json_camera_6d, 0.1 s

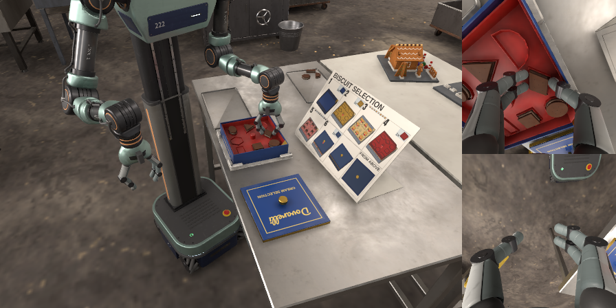R -263 79 951, 4 76 65, 79 -42 44, 50, tips 0 -34 145, 12 33 146, -12 33 146. L 154 -94 1285, 4 76 65, 94 20 -28, 32, tips 0 24 145, 12 -25 147, -12 -25 146. Base. Camera 822, -4 -76 -65
{"right": {"position": [-0.263, 0.079, 0.951], "rotation": [-0.606, -0.502, 0.617, 0.795, -0.417, 0.441], "gripper": 0.050, "thumb": [0.000, -0.034, 0.145], "index": [0.012, 0.033, 0.146], "middle": [-0.012, 0.033, 0.146]}, "left": {"position": [0.154, -0.094, 1.285], "rotation": [0.344, -0.619, 0.706, 0.938, 0.198, -0.284], "gripper": 0.032, "thumb": [0.000, 0.024, 0.145], "index": [0.012, -0.025, 0.147], "middle": [-0.012, -0.025, 0.146]}, "base": [0.000, 0.000, 0.000]}

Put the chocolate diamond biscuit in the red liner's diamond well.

{"right": {"position": [-0.263, 0.079, 0.951], "rotation": [-0.606, -0.502, 0.617, 0.795, -0.417, 0.440], "gripper": 0.049, "thumb": [0.000, -0.034, 0.145], "index": [0.012, 0.033, 0.146], "middle": [-0.012, 0.033, 0.146]}, "left": {"position": [0.154, -0.093, 1.285], "rotation": [0.344, -0.619, 0.706, 0.938, 0.198, -0.284], "gripper": 0.036, "thumb": [0.000, 0.028, 0.145], "index": [0.012, -0.026, 0.147], "middle": [-0.012, -0.026, 0.146]}, "base": [0.000, 0.000, 0.000]}
